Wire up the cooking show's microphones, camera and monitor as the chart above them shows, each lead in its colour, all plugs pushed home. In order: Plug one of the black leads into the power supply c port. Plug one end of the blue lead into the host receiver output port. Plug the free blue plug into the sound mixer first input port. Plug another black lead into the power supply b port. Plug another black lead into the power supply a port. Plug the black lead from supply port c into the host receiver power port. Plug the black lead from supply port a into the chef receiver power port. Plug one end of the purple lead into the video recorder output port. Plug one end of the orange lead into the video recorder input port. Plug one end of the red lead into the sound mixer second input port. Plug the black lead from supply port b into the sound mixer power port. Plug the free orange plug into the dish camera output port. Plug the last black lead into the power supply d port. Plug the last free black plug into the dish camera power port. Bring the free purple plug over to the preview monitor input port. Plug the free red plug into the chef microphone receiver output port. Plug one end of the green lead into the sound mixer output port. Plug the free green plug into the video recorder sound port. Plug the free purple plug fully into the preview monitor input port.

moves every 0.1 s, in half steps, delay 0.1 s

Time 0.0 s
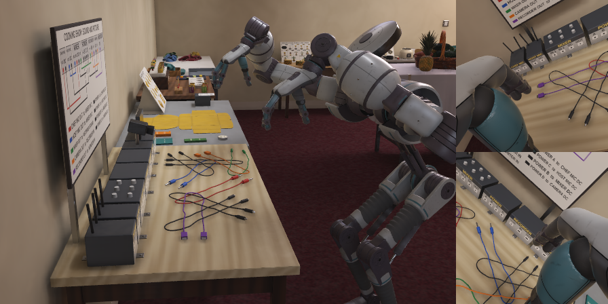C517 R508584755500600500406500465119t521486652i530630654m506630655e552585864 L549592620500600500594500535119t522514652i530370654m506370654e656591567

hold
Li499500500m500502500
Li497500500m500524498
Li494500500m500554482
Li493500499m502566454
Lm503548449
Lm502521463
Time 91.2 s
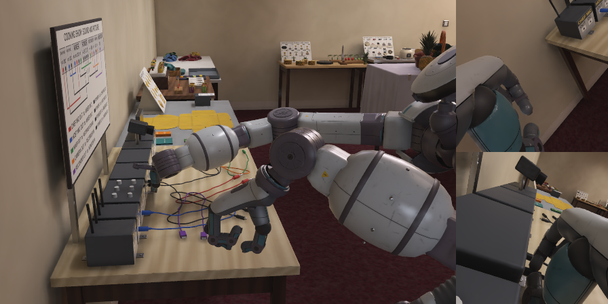C517 R432668671474590535502464593000t523543632i527568636m509556578e553608663 L507618458500600500596500471005t524461633i526423635m509446593e628604404

R488500501
R488500501
hold
R491500501
R491500501
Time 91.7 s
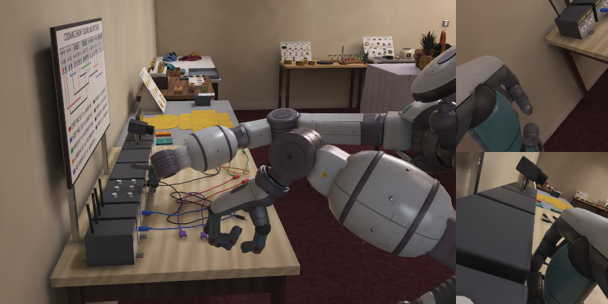C517 R431668670474590535502464593000t523543632i527568636m509556578e552609662 L507618458500600500596500471005t524461633i526423635m509446593e628604404

R491500501
hold
hold
R500502503500490507500
R507502503501480514500
R507502503498484511500
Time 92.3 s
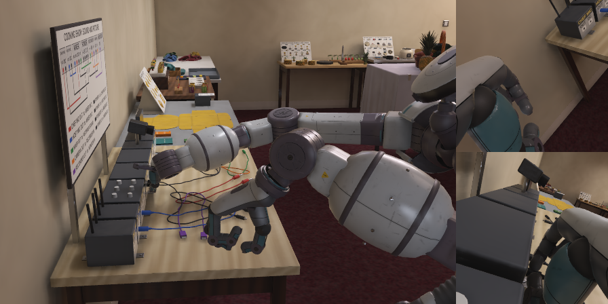C517 R431668670469589534499463593000t524543633i527568636m509556578e553609664 L507618458500600500596500471005t524461633i526423635m509446593e628604404

R506500501
hold
hold
hold
Rt503515493i503487492
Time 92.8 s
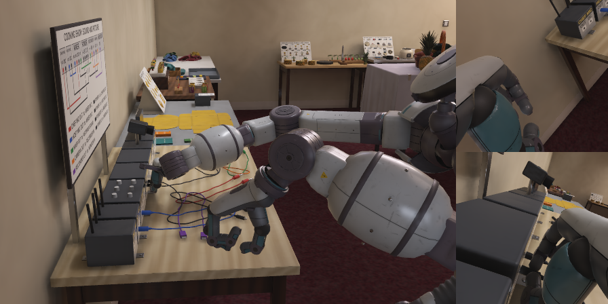C517 R431668670465588532495464593000t525543633i527568636m509556578e556608671 L506618458500600500596500471005t524461633i526423635m509446593e628604404

Rt501505498i501495498
Rt500499500i500501500
hold
Rt500499500i500501500
Rt500499500i500501500
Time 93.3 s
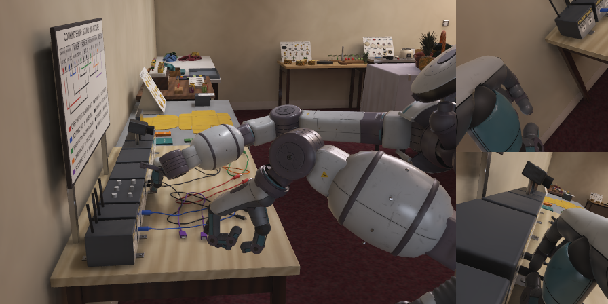C517 R432668670465588532495464593000t525542633i527569636m509556578e556608671 L507618458500600500596500471005t524461633i526423635m509446593e628604404

Rt500497500i500503500
Rt499494500i499508499m500499504
Rm500499507
Rt499498500m500500507
Rt500502500m500500507
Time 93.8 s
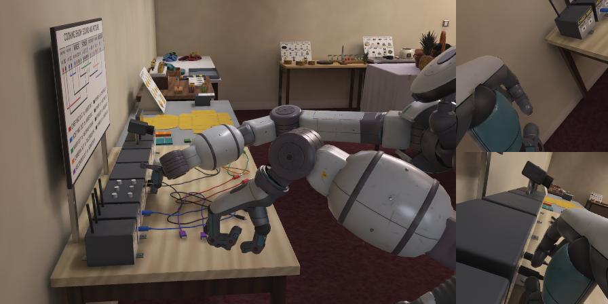C517 R432668671465588532495464593009t525536633i527576635m509555583e556608671 L507618458500600500596500471005t524461633i526423635m509446593e628604404

Rt500503500m500500507
Rt500503500m500499506
Rm500499504
hold
R502498499t500497500i500502500
R506482495t499495500i499505500
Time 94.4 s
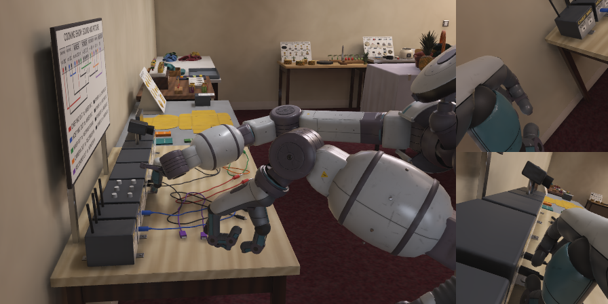C517 R432668671465588532495464593005t525540633i526577635m509554592e556608671 L507618458500600500596500471005t524461633i526423635m509446593e628604404

R515464489
R530446483500498500500t500497500
R545440480500496500500
R557442466497486500500
R564454451494476499500
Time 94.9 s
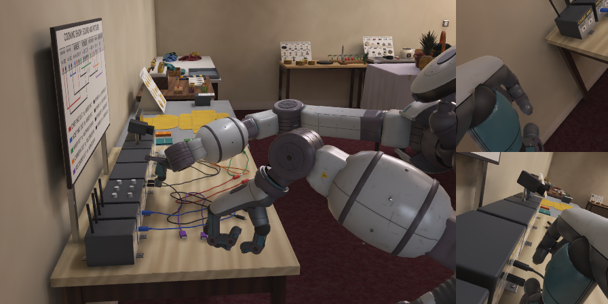C517 R437658667464588532494464593013t524535633i526582635m509554593e559602677 L507618458500600500596500471005t524461633i526423635m509446593e628604404

R562468443493468497500
R557480439493464497500
R555488436493460497500
R553490434492460496500
R555492436494460495500
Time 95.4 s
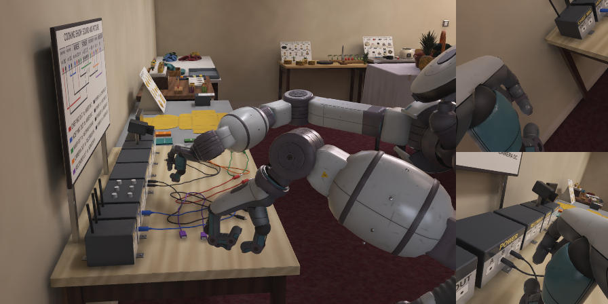C517 R453650652457589517468468589013t524535633i526582635m509554593e570597694 L507618458500600500596500471005t524461633i526423635m509446593e628604404

R553494437494460495500
R553498437492460496500
R552498435492460496500
R552500435494460495500
R552500435494460495500e531492529
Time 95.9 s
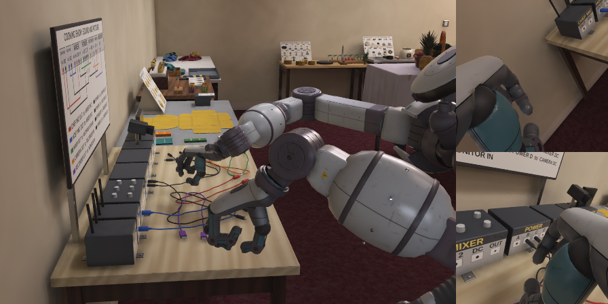C517 R466649635458591498439473574013t524535633i526582635m509554593e579596704 L507618458500600500596500471005t524461633i526423635m509446593e628604404

R553502434494460495500
R553500434495460494500
R552504435494460492500
R549500435494460492500
R551502434495460494500
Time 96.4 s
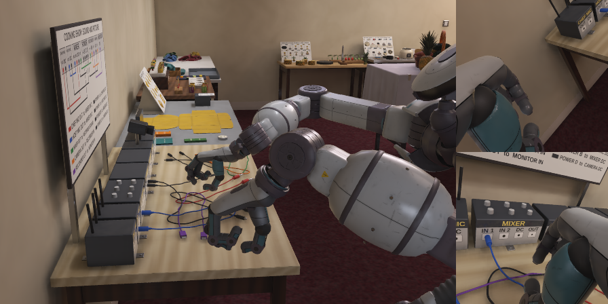C517 R480649617466592481416479550013t524535633i526582635m509554593e585595710 L507618458500600500596500471005t524461633i526423635m509446593e628603404

R551500434495458494500
R551500434495458494500e509492506
R551500434497460492500
R551500431497460492500
R549500432497460492500
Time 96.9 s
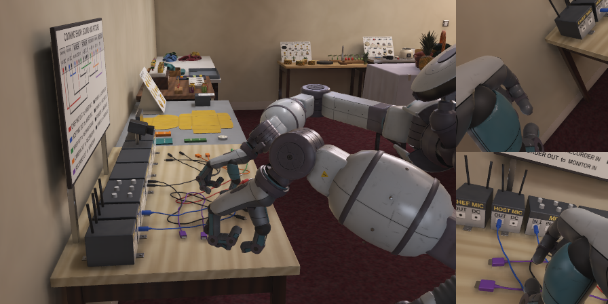C517 R494649600480593470403485518013t524535633i526582635m509554593e588594712 L507618458500600500596500471005t524461633i526423635m509446593e628603404

R549500432499460491500
R551500431499460491500e487490489
R550502429500460493500e481484481
R548508430500460493500 Le502502499
R548512430500460493500
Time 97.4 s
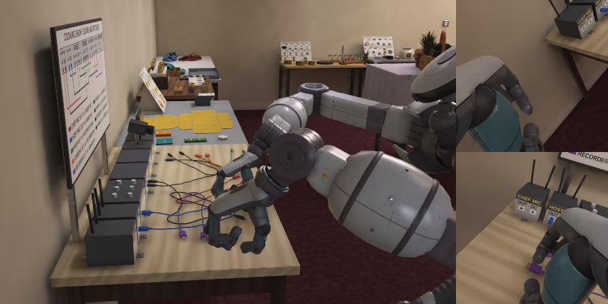C517 R508649582497594466402491484013t524535633i526582635m509554593e585592710 L507619458500600500596500471005t524461633i526423635m509446593e628604404

R551526431500460493500e471502474
R549526428500460493500e467494465
R550534429501460492500e463500463 Le498500501
R546532434503464493500e461502457
R540538443503468493500e463510460
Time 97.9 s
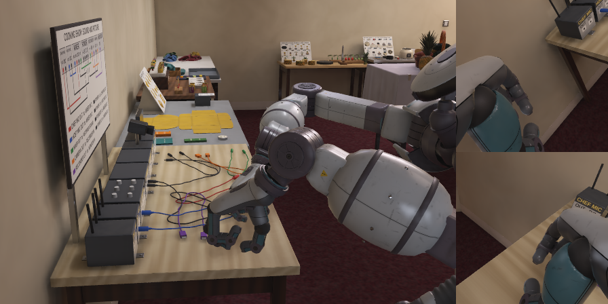C517 R521654564514594469413496450013t524535633i526582635m509554593e577591702 L506617458500600500596500471005t524461633i526423635m509446593e628603404

R527522456500476497500
R522520472500484497500
R512508486499492498500
R504502495499496498500
R500500500
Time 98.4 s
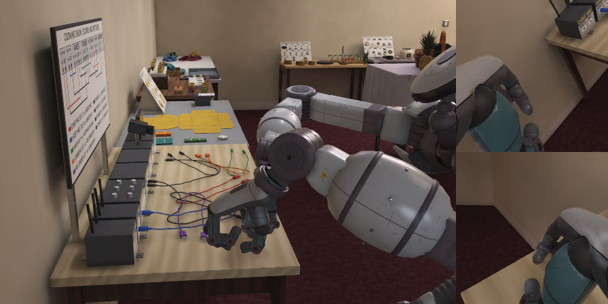C517 R529660555522594474424500435013t524535633i526582635m509554593e571593695 L507618458500600500596500471005t524461633i526423635m509446593e628604404

hold
hold
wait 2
B501496500
B502492500
B504487500
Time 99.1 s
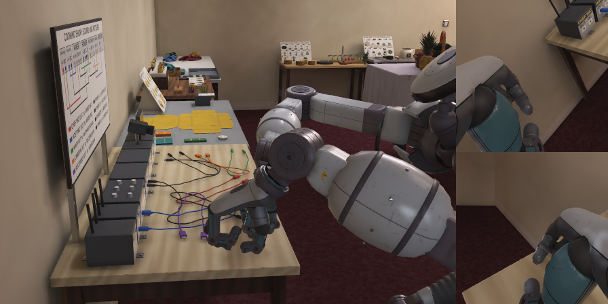C517 R529660555523594474425500434013t524535633i526582635m509554593e571593695 L507618458500600500596500471005t524461633i526423635m509446593e627604405

B505483500
B506479500
B506475500
B507472500
B508469500
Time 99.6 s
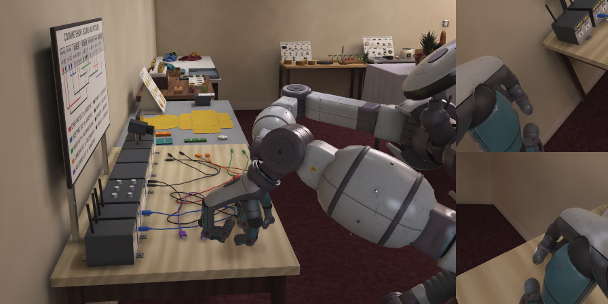C517 R525660564523594474425500434013t524535633i526582635m509554593e567593704 L503618467500600500596500471005t524461633i526423635m509446593e624604414

B509466500
B510464500
B511462500
B511461500
B511460500
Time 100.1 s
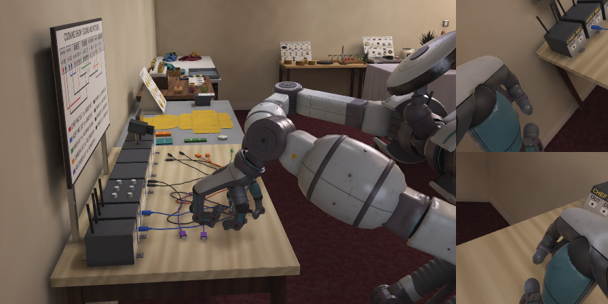C517 R519660581523594474424500434013t524535633i526582635m509554593e561593721 L497618485500600500596500471005t524461633i526423635m509446593e618604431

B511460500
B510460500
B510461500
B510462500
B510464500
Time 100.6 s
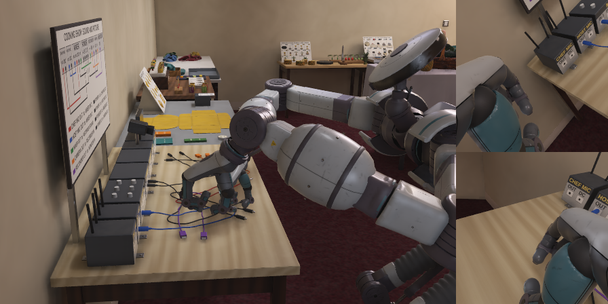C517 R512660601523594474425500434013t524535633i526582635m509554593e554593742 L489618505500600500596500471005t524461633i526423635m509446593e611604451

B509466500
B509469500
B508472500
B507475500
B505478500
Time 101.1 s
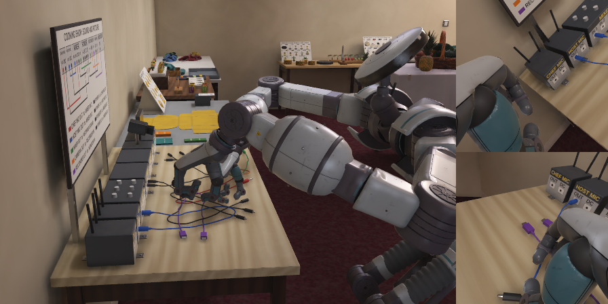C517 R505660618523594474425500434013t524535633i526582635m509554593e547593758 L483618522500600500596500471005t524461633i526423635m509446593e604604467

B505482500
B504487500
B502492500
B501496500
hold
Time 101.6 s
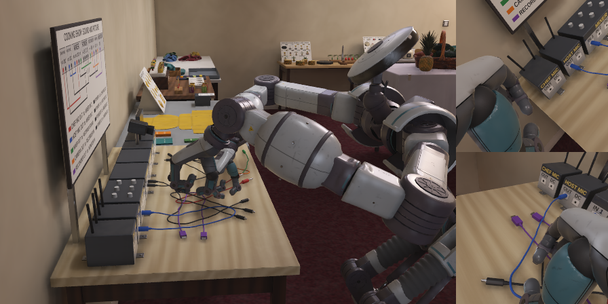C517 R502661626523594473425500434013t524535633i526582635m509554593e545593766 L480618530500600500596500471005t524461633i526423635m509446593e601604476

hold
hold
hold
R510512490
R521522478
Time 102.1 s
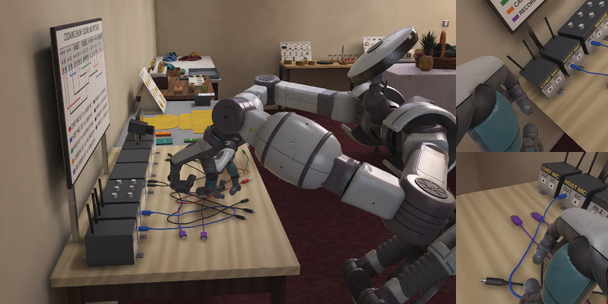C517 R502661626523594474424500434013t524535633i526582635m509554593e544593766 L480618530500600500596500471005t524461633i526423635m509446593e601604476

R531534468
R535538463
R533542466
R526538474
R518536484501500502500e489518485
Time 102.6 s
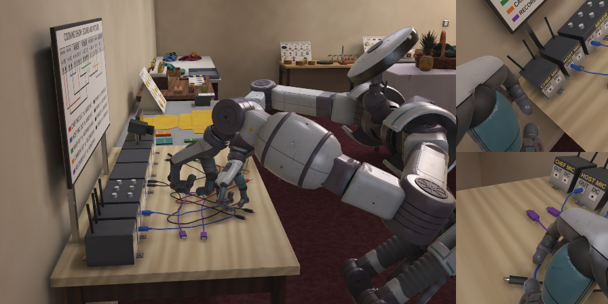C517 R510670618523594474424500434013t524535633i526582635m509554593e540598762 L480618530500600500596500471005t524461633i526423635m509446593e601604476

R509532491e493514490
R502528496e495510494
R500524500
R500514500
hold
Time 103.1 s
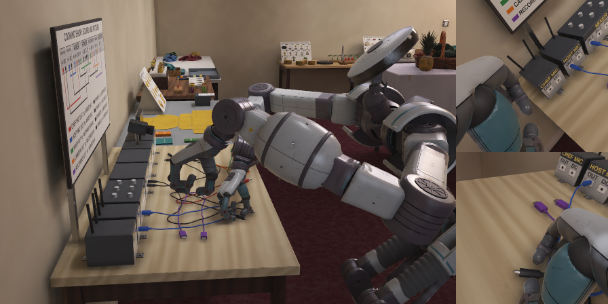C517 R511676616522594474425500434013t525535633i526582635m509554593e538602759 L480618530500600500596500471005t524461633i526423635m509446593e601604476

Rt499500501
hold
Rt499501501i500499501
Rt499504501i500496501
hold
Ri501495500
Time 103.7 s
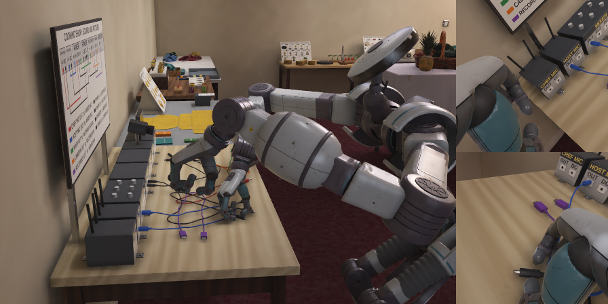C517 R512676616522594474424500434011t525535633i526581635m509554593e538602759 L480618530500600500596500471005t524461633i526423635m509446593e601604476

Ri501495500
Rt500502500i501495500
Ri500495500
Rt499503501i500495500
Rt499503501i500495500
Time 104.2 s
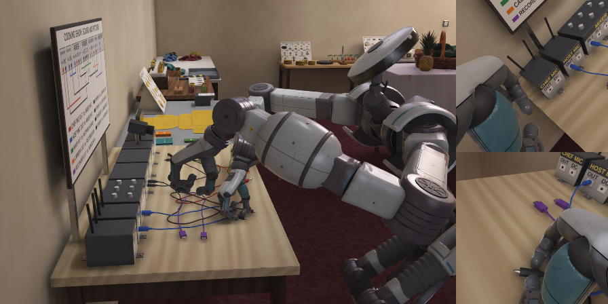C517 R512676616522594474424500434004t525539632i527573635m509554593e538602759 L480618530500600500596500471005t524461633i526423635m509446593e601604476

Rt499504501i500495500
Rt499499501i500499500
Rt500506497i501494496m500500498
Rt501514493i503487491m500499496
Rt502519491i504482489
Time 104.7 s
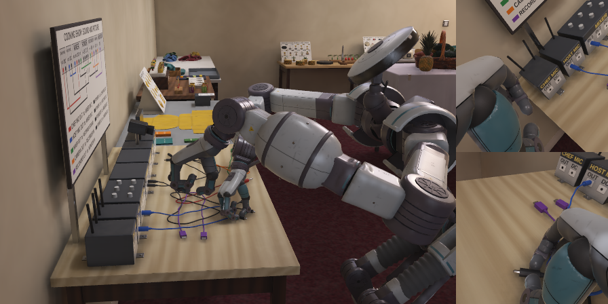C517 R512676616522594474424500434000t525541632i527569635m509554592e538602759 L480618530500600500596500471005t524461633i526423635m509446593e601604476

R500504500i503484491m500500496
R500498500t502519491i503483490m500500496
R500488500t502519491m500500496
R500476500t501518492i503484491m500500496
R500464500t501514494i502488493m500500496
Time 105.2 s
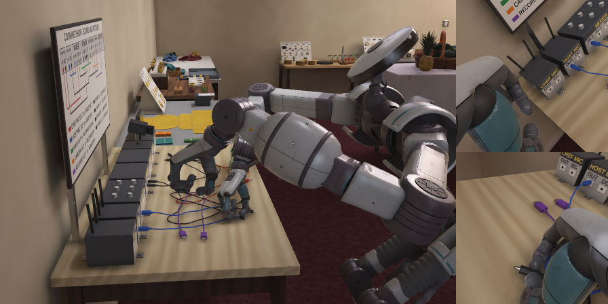C517 R512676616522594474424500434000t525543632i528567635m509554586e539602759 L480618530500600500596500471005t524461633i526423635m509446593e601604476

R500456500t501509496i502491496m500500496
R500454500t501508496i502492496m500500496
R498468501m500501497
R500488500
hold
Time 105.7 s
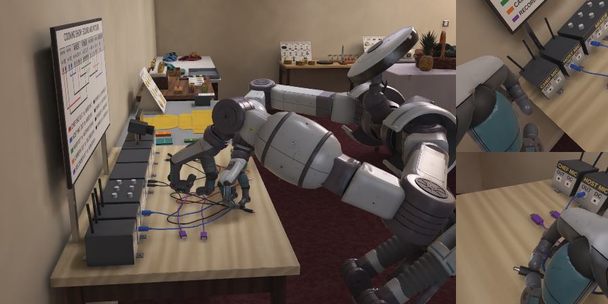C517 R512666617522594474424500434000t525543633i529568635m509554579e539597760 L480618530500600500596500471005t524461633i526423635m509446593e601604476

hold
R492488506498508501500
R483474515498518501500e511488515
R474456522497526502500e515482521
R469446525495532504500t501509495i501491495m500501500e518482524
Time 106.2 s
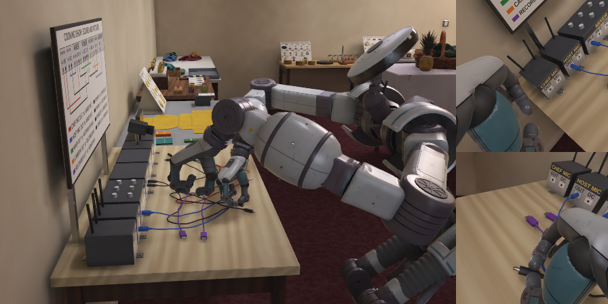C517 R510664618520594472421499439000t525543633i529568635m509555579e540596761 L480618530500600500596500471005t524461633i526423635m509446593e601604476

R466444527496538505500
R464446529496540505500t501512494i501489494
R464456529497538507500t502514493i502488493
R464470529497538507500t502516492i503486492
R464482529497540507500t502517491i502484490
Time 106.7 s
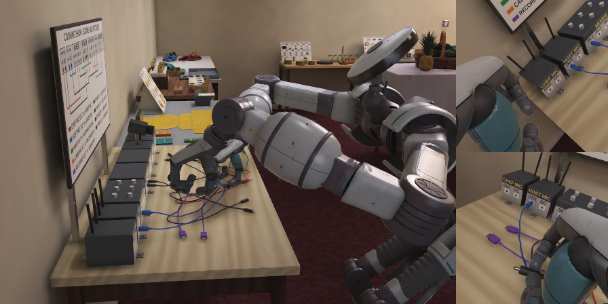C517 R500650625506593465406494467000t525543633i528568635m509556579e544593766 L480618530500600500596500471005t524461633i526423635m509446593e601604476

R464490529497540507500t502519490i502482489e498498497
R463496527499538508500
R464500526500538507500
R464504526500540507500i504483489
R464502526500540507500
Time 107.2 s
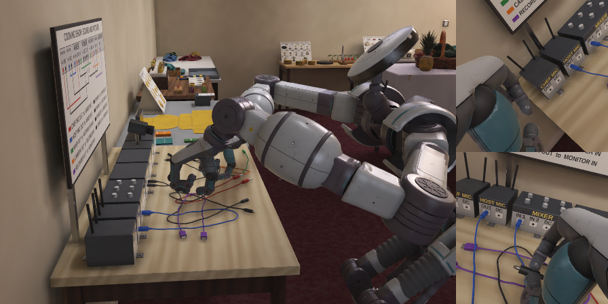C517 R490647632489592463401488501000t525543633i527567635m509556579e544593766 L480618530500600500596500471005t524461633i526423635m509446593e601604476

R463502524503540508500
R463502524503540508500e475498466
R463504524503540508500e475496466
R463504524503540508500e475496462
R463504524505540506500
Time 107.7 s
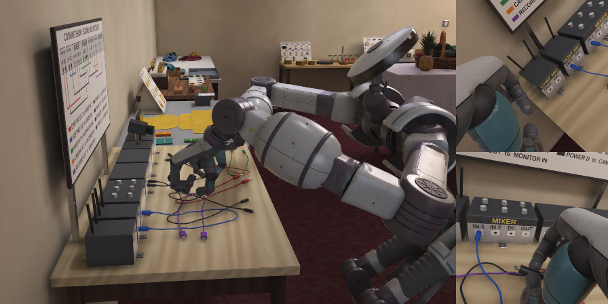C517 R480647639471591470408482536000t525543633i527567635m509556579e539594759 L480618530500600500596500471005t524461633i526423635m509446593e601604476

R463502524505540506500
R463504524505540506500
R462502523505540506500
R462504523506540505500e473474446
R462504523506540505500e474448437
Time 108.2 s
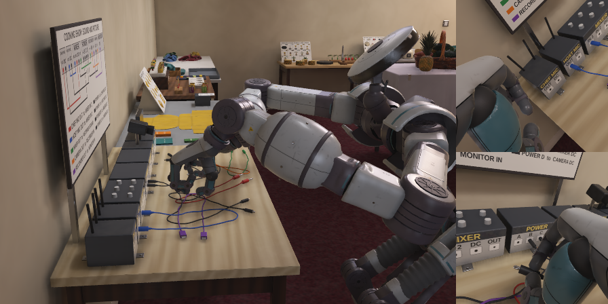C517 R470647647458589484427477565000t525543633i527567635m509556579e533595749 L480618530500600500596500471005t524461633i526423635m509446593e601604476

R460504524506540505500e477436435
R460506524507540503500e479438431
R460516524507540503500e479444424 Le500498500
R459524522508540504500e480452418
R459538522508540504500e480464415
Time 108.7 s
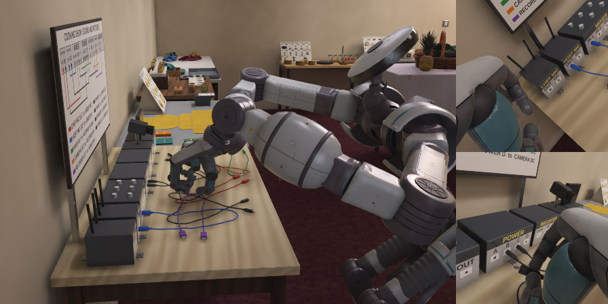C517 R460649654452588504455472585000t525543633i527567635m509556579e527581733 L480618530500600500596500471005t524461633i526423635m509446593e601604476

R459540522507538503500e481476412
R464544521507536500500e482498424
R467540519507532500500e485508435
R473530514506524501500e487510445
R483520510504516502500e493504463
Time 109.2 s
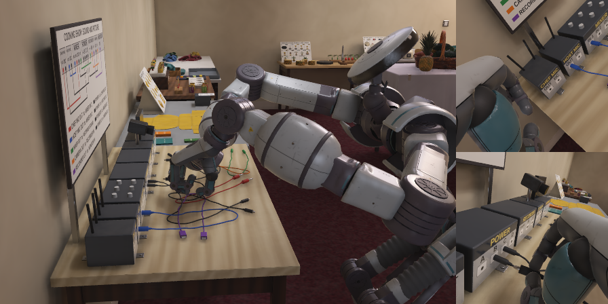C517 R450659660455586524485466593000t525543633i527567635m509556579e523577714 L480618530500600500596500471005t524461633i526423635m509446593e601604476

R492510506501510502500e496502478
Rt502517490i503485490
R500500500t501514493i502488493m500500499
Rt501510495i502492495m500501498
Rt501508496i502493496
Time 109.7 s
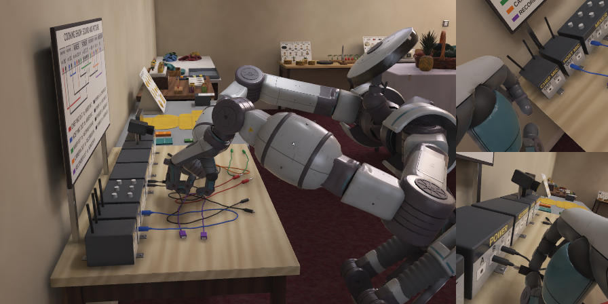C517 R447662662456585529493464593000t525543633i527567635m509556579e522578709 L480618530500600500596500471005t524461633i526423635m509446593e601604476

Rm500501500
Rm500500501
R497504500500500497500
R489508498501504494500
R480512497501508492500
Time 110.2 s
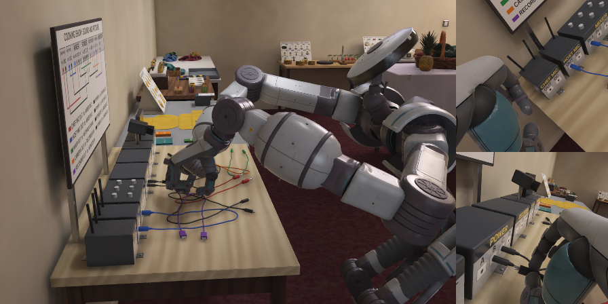C517 R447662662457585529493464593000t525543633i528568635m509557578e522578709 L480618530500600500596500471005t524461633i526423635m509446593e601604476

R475516496502510489500
R472516498501512487500t501509495i501492495m500499500
R470516500499512488500t501511494i501490494
R473516497500510490500t501514493i501488493
R474514499t501515492i502486492
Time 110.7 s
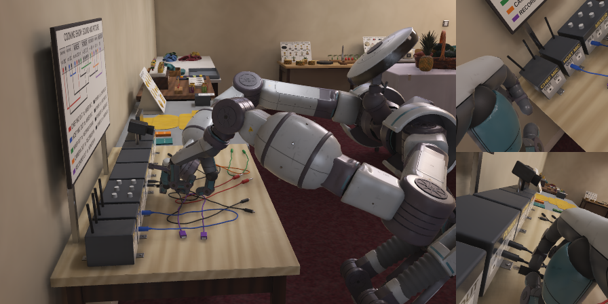C517 R442666661469589533498464593000t525543633i528568635m509556578e520583701 L480618530500600500596500471005t524461633i526423635m509446593e601604476

R480512497t502517491i503484491
hold
Rt501514493i500488493m500501499
Rt501510495i500492495
Rt501508495i500493496
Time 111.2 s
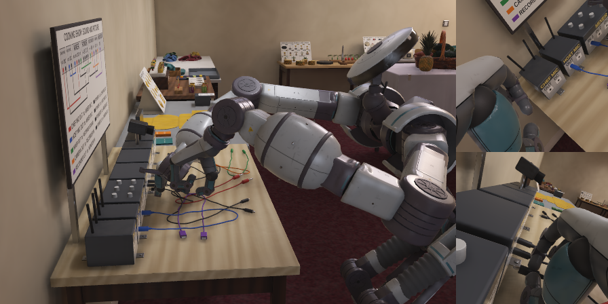C517 R438668661472590534499464593000t525543633i529567636m509556578e519586697 L480618530500600500596500471005t524461633i526423635m509446593e601604476

R497500500499500498500
R492498499499504496500m500499501
R486496498499506496500
R488496497
R492500499t501509496
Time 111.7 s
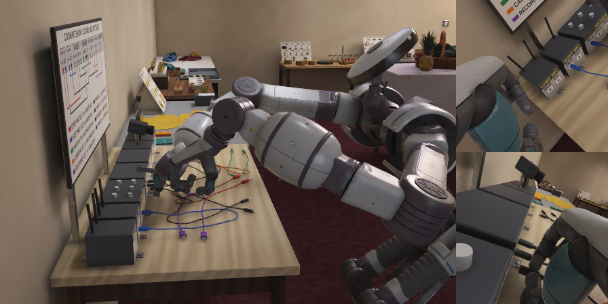C517 R436668661474590534500465594000t525542633i528568635m509556578e519587696 L480618530500600500596500471005t524461633i526423635m509446593e601604476

R496502501
R498504504
R498504504
R498506504i501492496
R497502502t502512494i502490494
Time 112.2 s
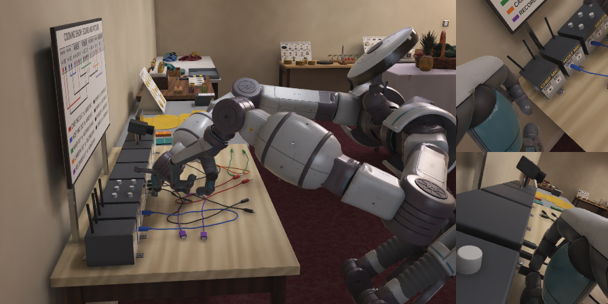C517 R435668661474590534500465594000t525542633i528568636m509556578e519588695 L480618530500600500596500471005t524461633i526423635m509446593e601604476

Rt502514493i503488493
R496498501t502516492i503486492
R493498500t502518491i501484490
R493498497500502500500t503520489i500482488
R493500500i503483489
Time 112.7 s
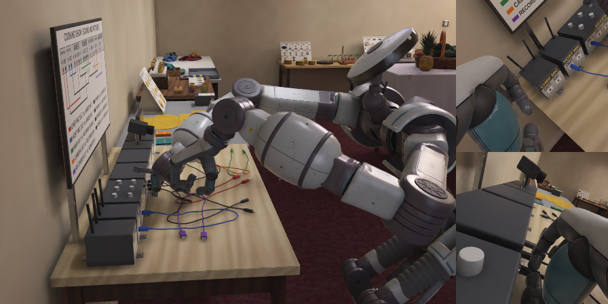C517 R435668661474590534500465594000t524543633i529567636m509556578e519588694 L480618530500600500596500471005t524461633i526423635m509446593e601604476

R491500501
R491500501500502500500
R491502501
R491502501
R490500503
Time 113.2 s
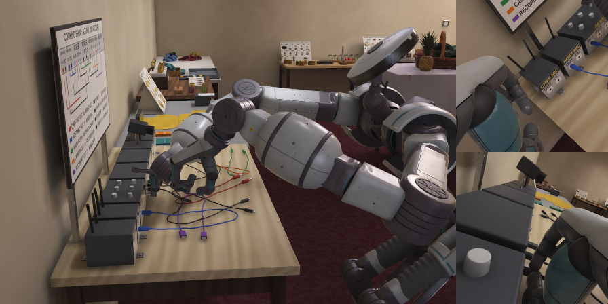C517 R434668661475590535502464593000t523543633i527568636m509556578e519589693 L480618530500600500596500471005t524461633i526423635m509446593e601604476

R488500501
hold
R488500501
R488500501
R487502502
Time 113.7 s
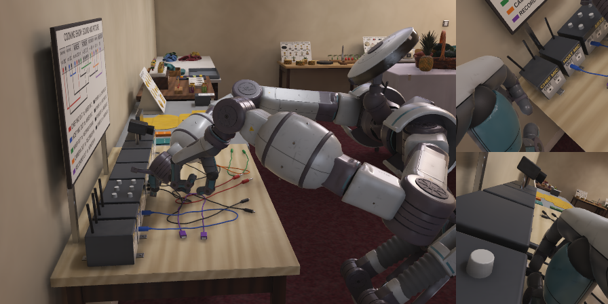C517 R433668661475590535502464593000t523543632i527568636m509556578e519589692 L480618530500600500596500471005t524461633i526423635m509446593e601604476

R488502501
hold
hold
hold
R498500501500490507500
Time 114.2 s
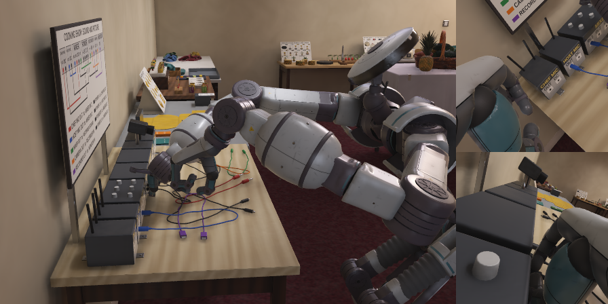C517 R432668661475590535502464593000t523543632i527568636m509556578e519589692 L480618530500600500596500471005t524461633i526423635m509446593e601604476

R507500503499480516500
R507500503499484513500
hold
hold
hold
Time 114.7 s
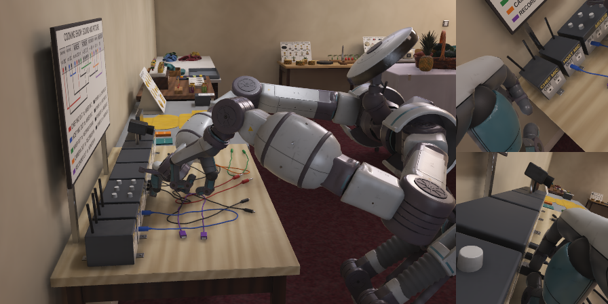C517 R432668661465588532495464593000t524543633i527567636m509556578e519586697 L480618530500600500596500471005t524461633i526423635m509446593e601604476

Rt504515492i503487492
Rt501505498i501495498
Rt500499500i500501500
hold
Rt500499500i500501500
